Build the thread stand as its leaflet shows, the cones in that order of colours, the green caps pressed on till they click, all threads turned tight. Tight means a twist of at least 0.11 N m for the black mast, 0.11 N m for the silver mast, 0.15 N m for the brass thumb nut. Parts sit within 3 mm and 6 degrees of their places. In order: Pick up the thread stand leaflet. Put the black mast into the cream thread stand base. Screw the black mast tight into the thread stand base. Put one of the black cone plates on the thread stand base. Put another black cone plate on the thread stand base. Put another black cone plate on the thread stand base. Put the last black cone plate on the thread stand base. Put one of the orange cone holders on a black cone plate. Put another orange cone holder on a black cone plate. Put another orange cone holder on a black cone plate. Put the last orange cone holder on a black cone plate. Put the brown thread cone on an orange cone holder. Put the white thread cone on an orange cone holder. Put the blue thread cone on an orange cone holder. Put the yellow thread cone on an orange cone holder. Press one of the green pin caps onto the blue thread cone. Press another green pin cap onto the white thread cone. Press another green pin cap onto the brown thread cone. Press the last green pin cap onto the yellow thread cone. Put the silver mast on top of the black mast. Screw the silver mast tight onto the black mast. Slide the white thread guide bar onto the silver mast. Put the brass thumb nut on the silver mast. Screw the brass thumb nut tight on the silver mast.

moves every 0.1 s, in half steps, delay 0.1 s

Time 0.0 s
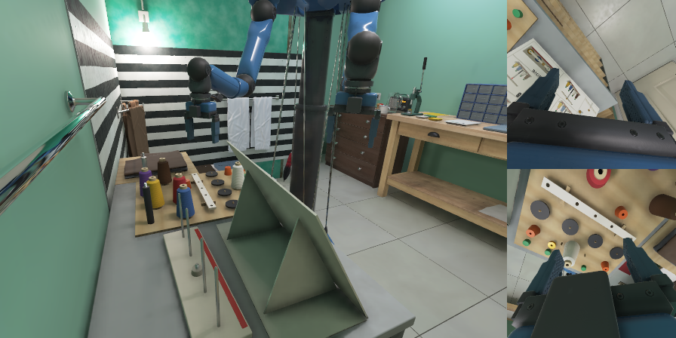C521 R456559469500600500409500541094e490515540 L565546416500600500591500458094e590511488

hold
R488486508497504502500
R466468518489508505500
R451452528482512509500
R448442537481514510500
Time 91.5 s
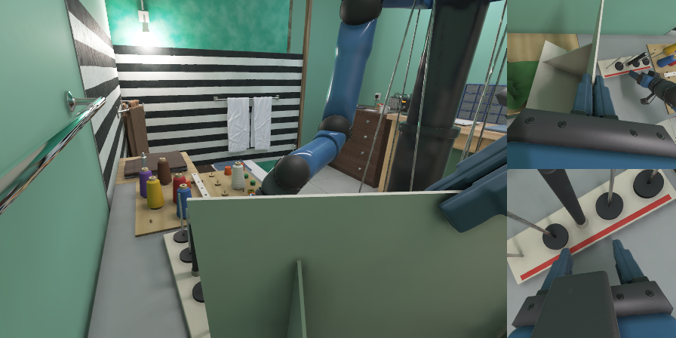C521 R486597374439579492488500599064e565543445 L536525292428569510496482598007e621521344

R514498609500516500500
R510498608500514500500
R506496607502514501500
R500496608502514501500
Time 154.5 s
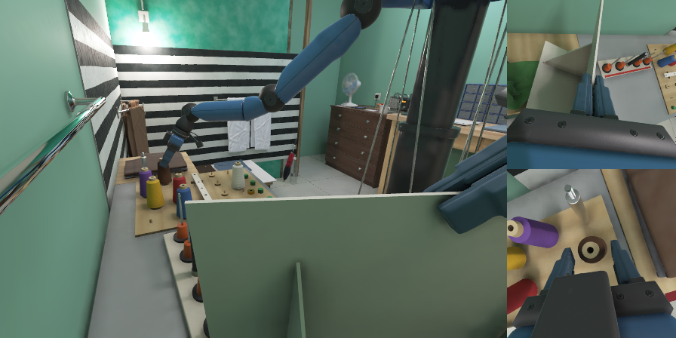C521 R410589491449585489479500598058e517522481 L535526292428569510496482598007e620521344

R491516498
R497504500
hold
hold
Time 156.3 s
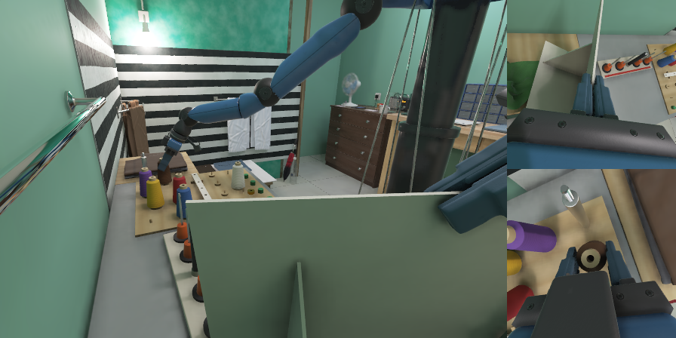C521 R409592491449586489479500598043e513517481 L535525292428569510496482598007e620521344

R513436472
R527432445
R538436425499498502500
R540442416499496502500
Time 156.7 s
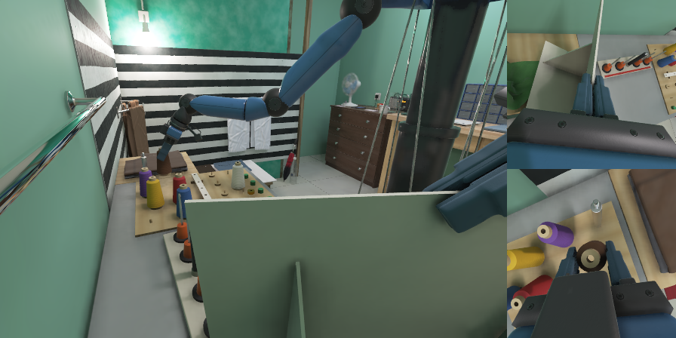C521 R412578482449585489479500598043e520525477 L535525292428569510496482598007e620521344

R541446415500496500500
R539448413500496500500
R539450413500496500500
R542448413500496500500
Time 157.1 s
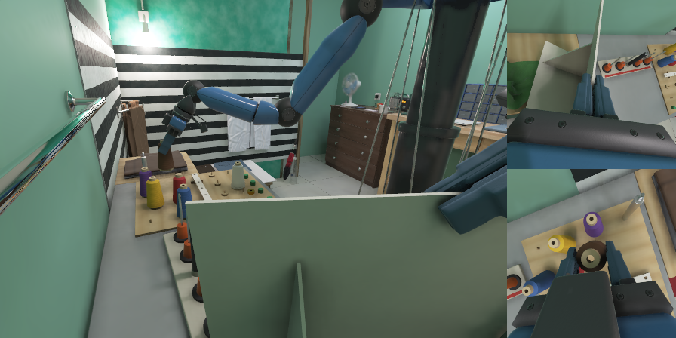C521 R422566463449585488476499597043e529532469 L535526292428569510496482598007e621521344

R542448413498496499500
R541448412498496499500
R541448412500494500500
R541448412
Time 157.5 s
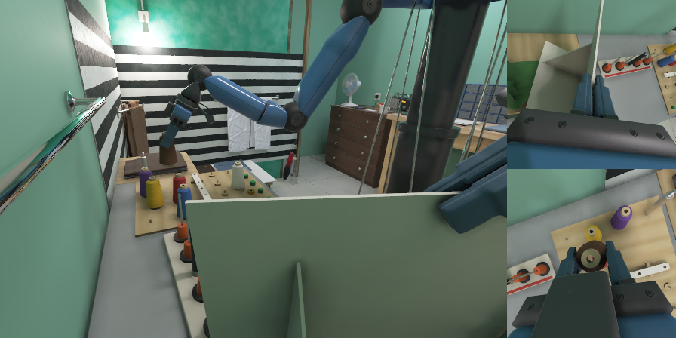C521 R431554444449585486473500596043e534535462 L535525292428569510496482598007e620521344

R541450412500496500500
R541452412498496499500
R543456409498496499500
R544464407500494500500
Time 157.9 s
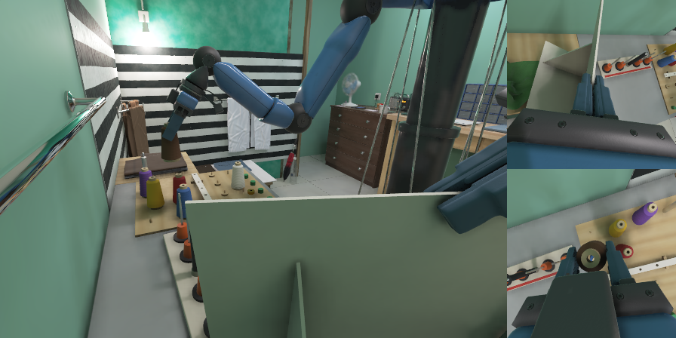C521 R440544424450585485471500596043e535535455 L535526292428569510496482598007e620521344

R546474406
R545484403500496500500
R545496403500496500500
R547506404498496499500
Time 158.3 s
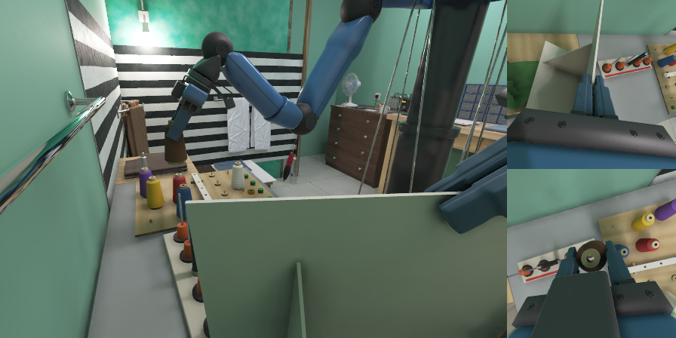C521 R450539402450585484468499595043e537534446 L535526292428569510496482598007e620521344

R547512404498496499500
R546518406500496500500
R546522406499496502500
R546522406499496502500
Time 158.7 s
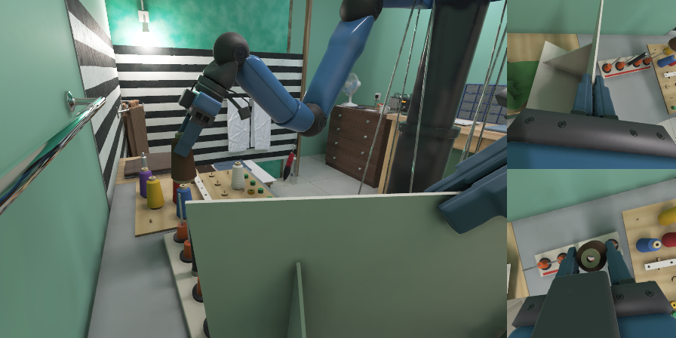C521 R461543381451585483465499594043e541533437 L535526292428569510496482598007e620521344

R546520406500496500500
R546520406498496499500
R546522406498496499500
R546522406500496500500
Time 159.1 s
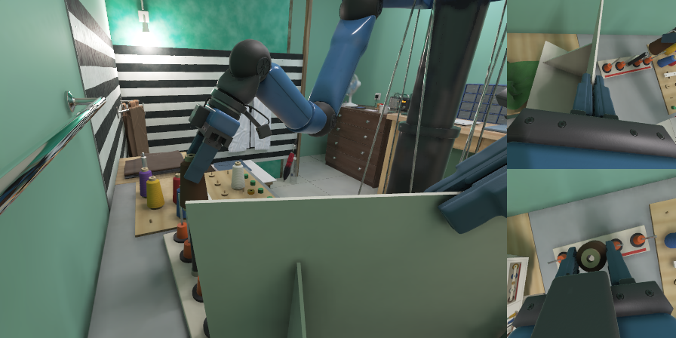C521 R471548359451585481463500593043e545531428 L535526292428569510496482598007e620521344

R545520410499496502500
R542518416
R535514431500496500500
R528512446
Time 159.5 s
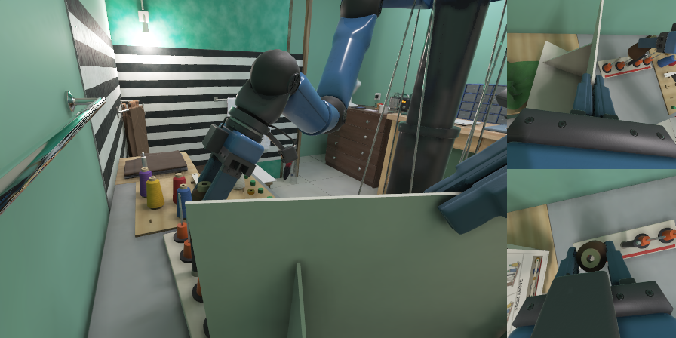C521 R480553339451585480461499592043e548526418 L535526292428569510496482598007e620521344

R520508462498498499500
R513504474
R507502488
hold
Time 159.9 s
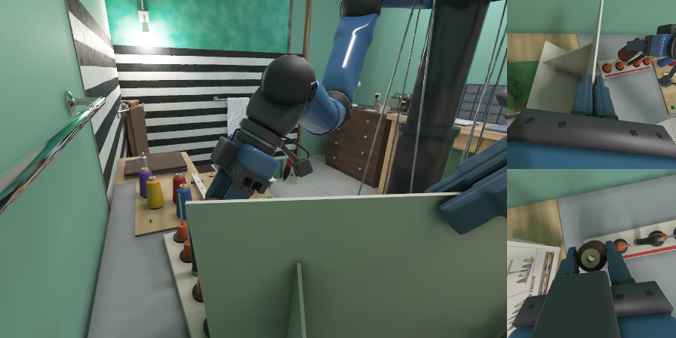C521 R484555331452585479459500591043e549523413 L535526292428569510496482598007e620521344

hold
hold
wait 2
R499500502
R497502503
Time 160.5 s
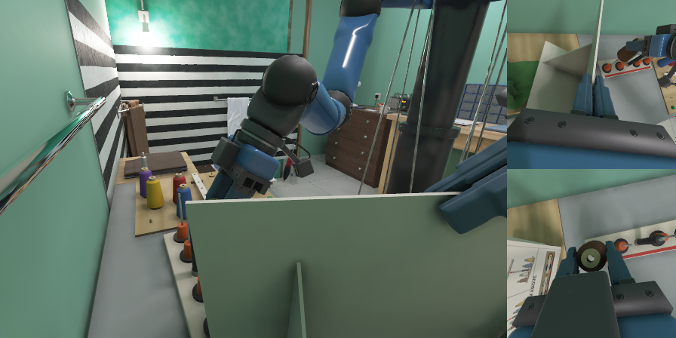C521 R484555331452585479459500591043e549523413 L535526292428569510496482598007e620521344

R499508502
R502516501
R502526501
R502538501
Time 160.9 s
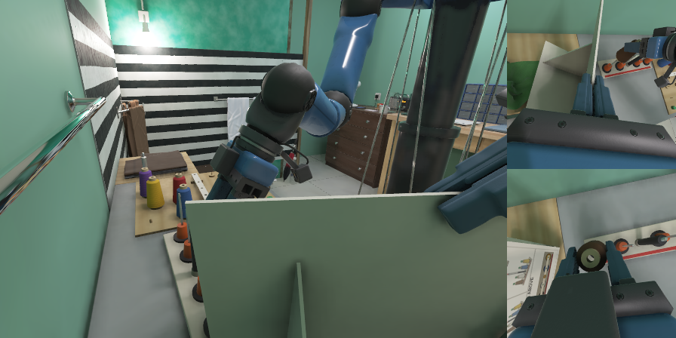C521 R484558331452585479459500591044e549523413 L535526292428569510496482598007e620521344

R500560503
R500578503
R502580501
R502572501
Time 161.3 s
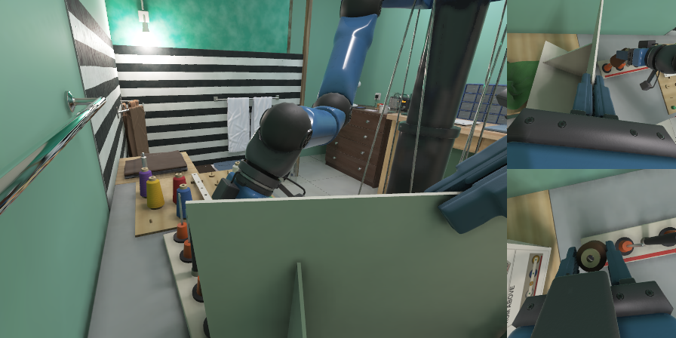C521 R484573332452585479459499591044e550524414 L535525292428569510496482598007e620521344

R502552501
R502532501
R502524501
R502524501
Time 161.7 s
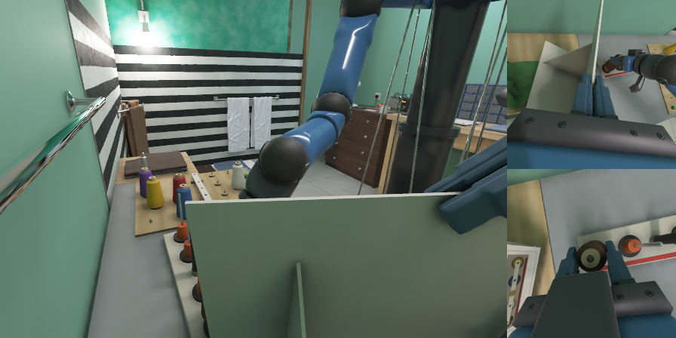C521 R484584331452585479459500591044e550524414 L535526292428569510496482598007e620521344

R502520501
R502516501
R500510500
R502504501
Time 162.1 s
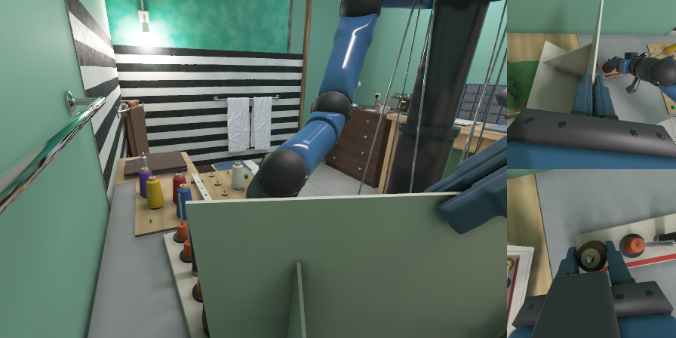C521 R484589332452585479459500591044e549523413 L535526292428569510496482598007e620521344

R502500501
hold
hold
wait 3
R502496501
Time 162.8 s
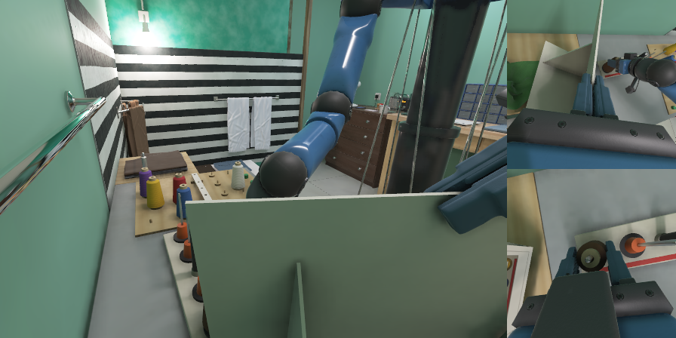C521 R484589332452585479459500591044e549523413 L535526292428569510496482598007e620521344

hold
hold
hold
R500500500500500500514
hold
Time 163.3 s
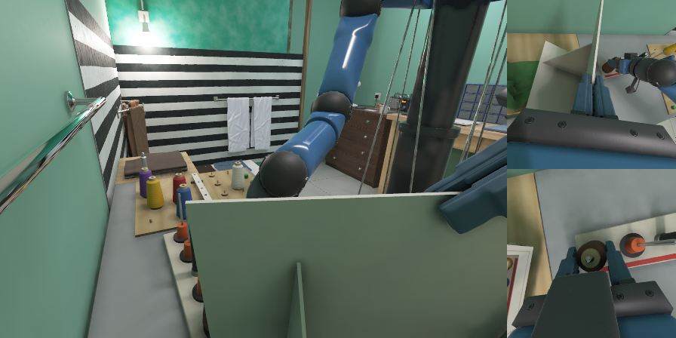C521 R484589332452585479459500591044e549523413 L535526292428569510496482598007e620521344

hold
hold
hold
hold
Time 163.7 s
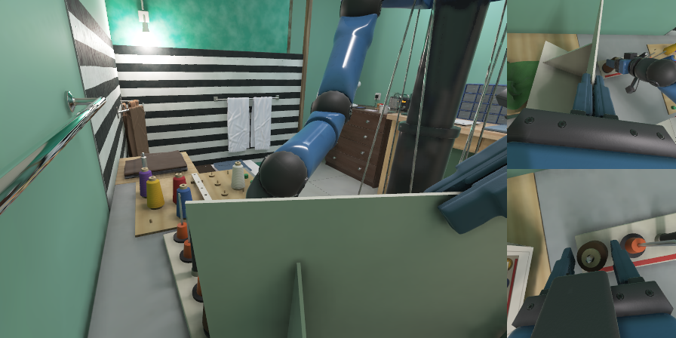C521 R484589331452585479459500591058e549523413 L535525292428569510496482598007e620521344

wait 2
R518468509
R534438522
R531442554
R519458582501500498500
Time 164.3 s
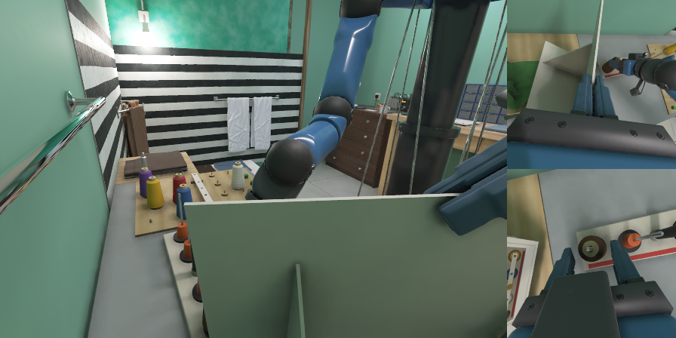C521 R488582333452585479459500591058e553527417 L535526292428569510496482598007e620521344

R507472599504500495500
R500480605504500495500
R499486610502500494500
R499486610502500494500
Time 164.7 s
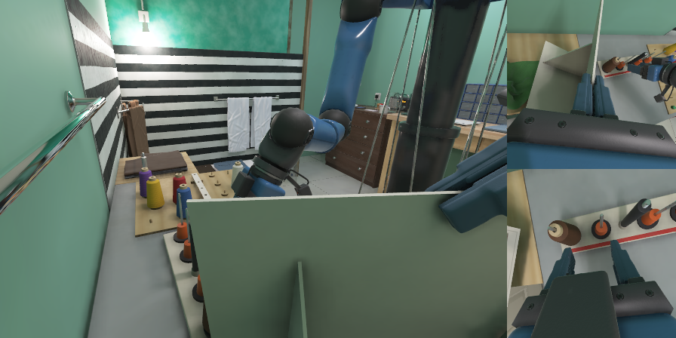C521 R490575354454587480459500591058e558538433 L536525292428569510496482598007e621521344

R500484608504500495500
R500484608504502495500
R500486608504502495500
R499486610504500495500
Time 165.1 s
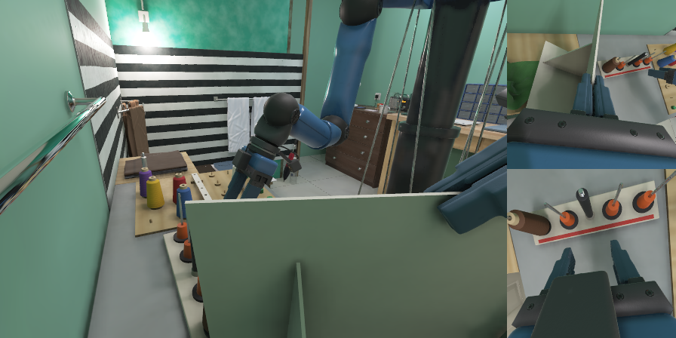C521 R490572377458589481459500591058e563543448 L535525292428569510496482598007e620521344

R500488611504500495500
R500492611504500495500
R499498610504502495500
R499500610504502495500
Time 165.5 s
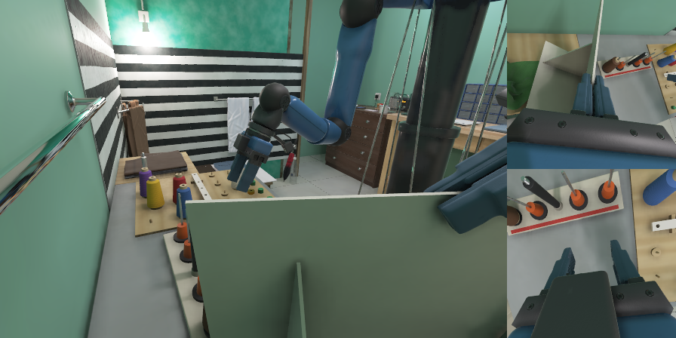C521 R490569401461590482459500591058e569546459 L535525292428569510496482598007e620521344

R501504609504500495500
R501508609504500495500
R499510610504500495500
R499514610504500495500
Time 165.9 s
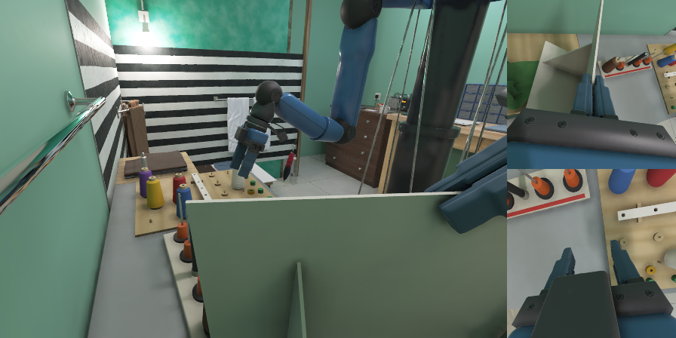C521 R490570425465592484459500591058e577547466 L535525292428569510496482598007e620521344

R500516608504502495500
R500516608503502497500
R500516608503500497500
R500516608504500495500
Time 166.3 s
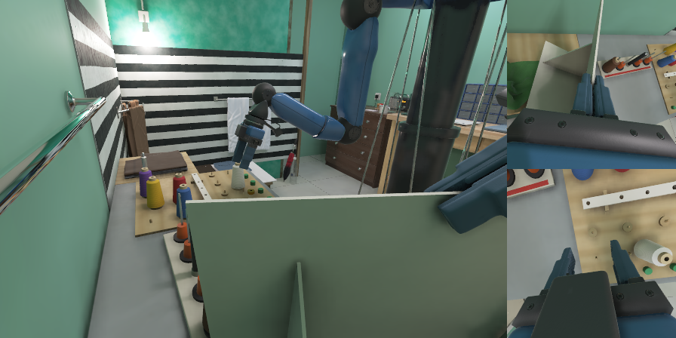C521 R489573449468593485459500591058e582547468 L535525292428569510496482598007e620521344

R501516604504502495500
R500514595504502495500
R499510581504500495500
R500510567
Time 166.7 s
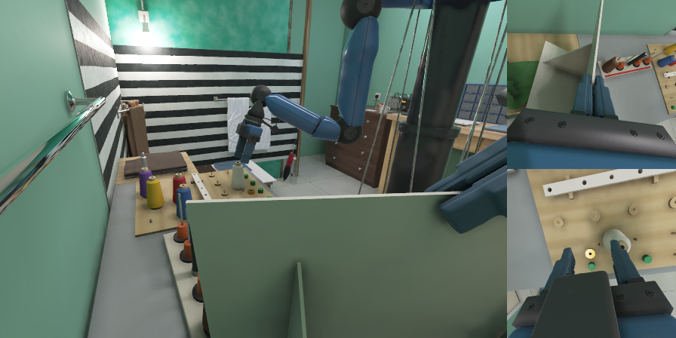C521 R489576472471595487459500591058e581547467 L535525292428569510496482598007e621521344

R499508548
R499504533501500498500
R501500518
hold
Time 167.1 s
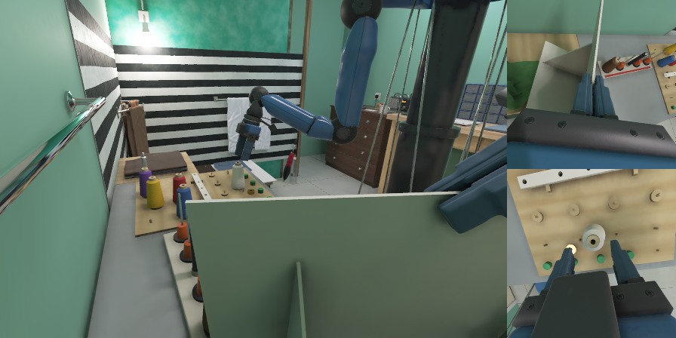C521 R489578483472595487459500591058e578547467 L535525292428569510496482598007e620521344

hold
hold
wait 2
R500502500
hold
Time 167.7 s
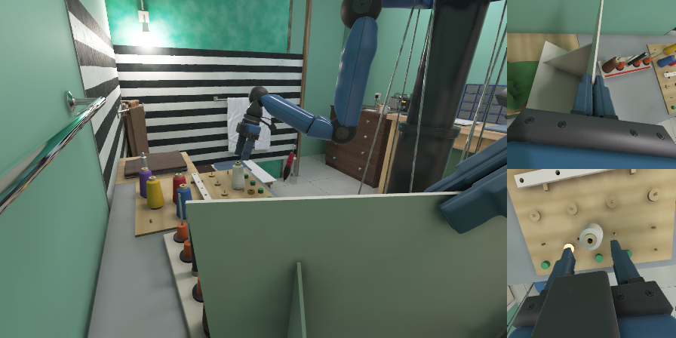C521 R489578483472595488459500591058e578547467 L535525292428569510496482598007e620521344

hold
hold
R494522498
R489544494
R488546493
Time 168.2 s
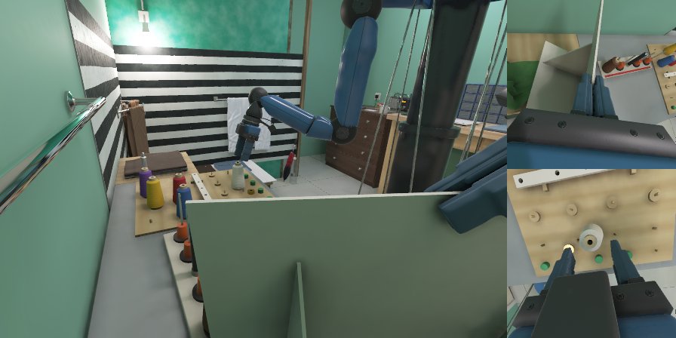C521 R488580483472595488459500591058e578547467 L535525292428569510496482598007e620521344

R488538496
R490536497
R491532495
R494518498
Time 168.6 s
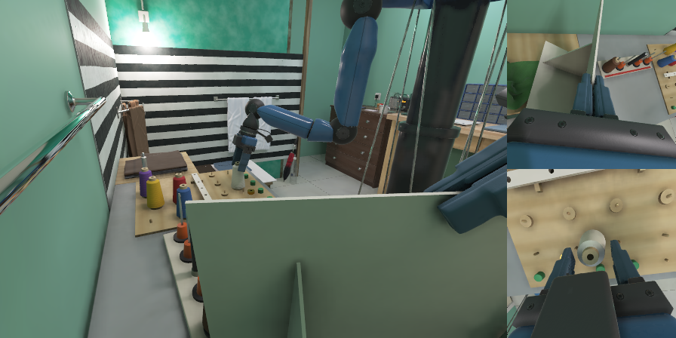C521 R486590482473595488459500591058e578547467 L535525292428569510496482598007e620521344

hold
hold
R503498500500500500460
R503500500500500500460
R500500500500500500460
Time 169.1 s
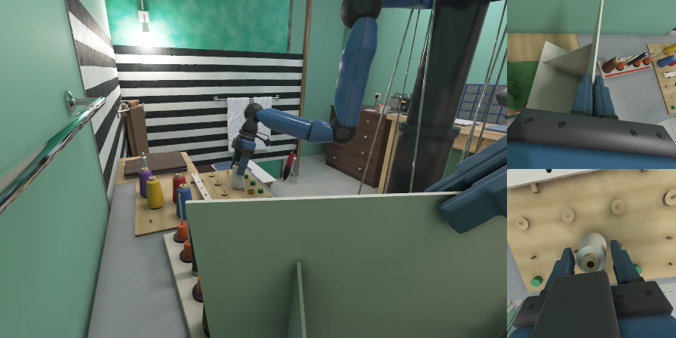C521 R485592481473595488459500591058e578547467 L535525292428569510496482598007e620521344

hold
R500500500500500500460
R502498501500500500490
R502498501500500500490
R500500500500500500490
R500500500
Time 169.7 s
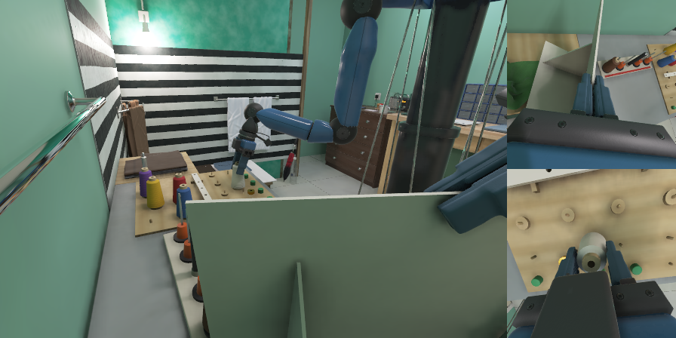C521 R485593481473595488459500591044e578547467 L535525292428569510496482598007e620521344

hold
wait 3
R500474500
R499450494500502500500
R498446465500506500500
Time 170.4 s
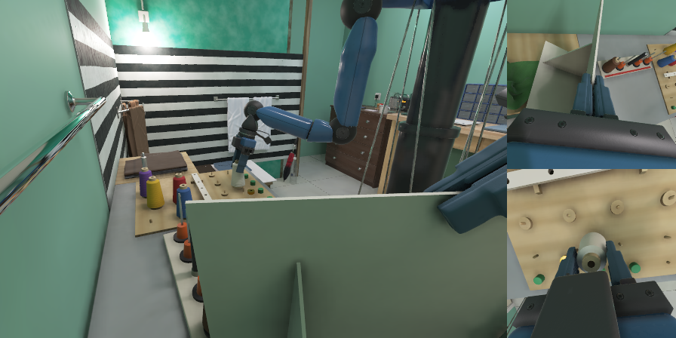C521 R485589481473595488459499591044e577547468 L535525292428569510496482598007e620521344

R494452431500510500500
R492454411500512500500
R493456404499512502500
R493458404497514500500
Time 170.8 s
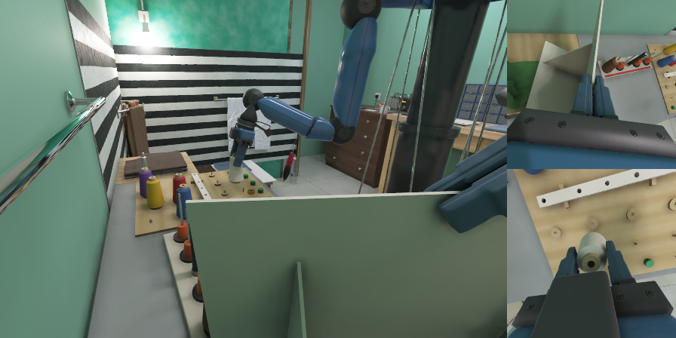C521 R484578465472596491467499594044e576547467 L535525292428569510496482598007e620521344

R493460404498514499500
R493460404498512499500
R491458403497512500500
R491458403499514502500
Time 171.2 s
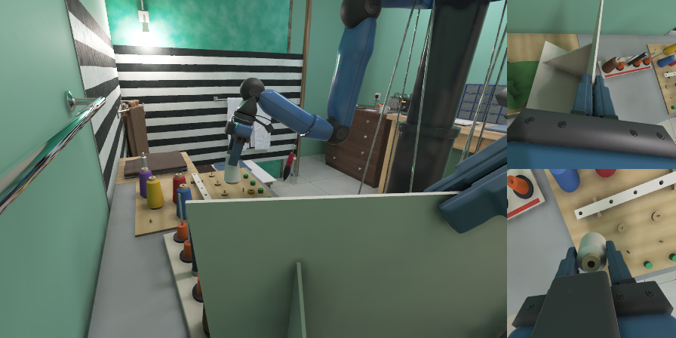C521 R482569443471596494477499597044e571547466 L535525292428569510496482598007e620521344

R491460403500514500500
R491462403498514499500
R493466401498514499500
R493470401500514500500
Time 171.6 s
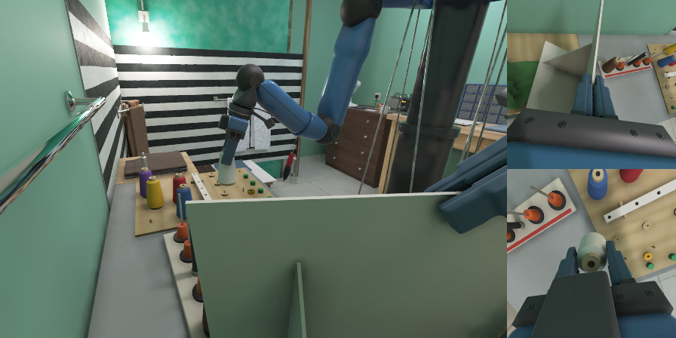C521 R480561421471596497488499599044e560545458 L535525292428569510496482598007e620521344

R493474401499514502500
R492476398497514500500
R492480398498512499500
R492482398500514500500
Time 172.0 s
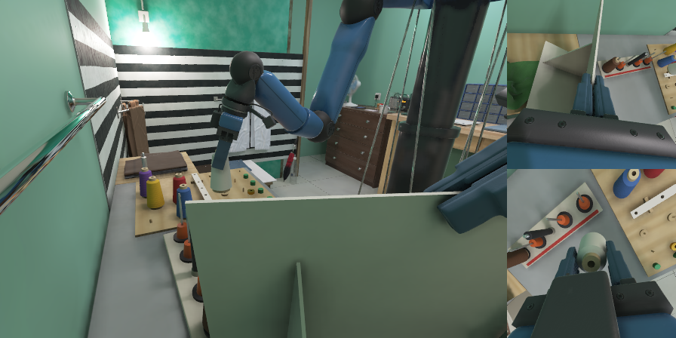C521 R478555398470596500499499600044e550539445 L535525292428569510496482598007e620521344

R493484397499514502500
R493486397499514502500
R492488398499514502500
R493490401497512500500
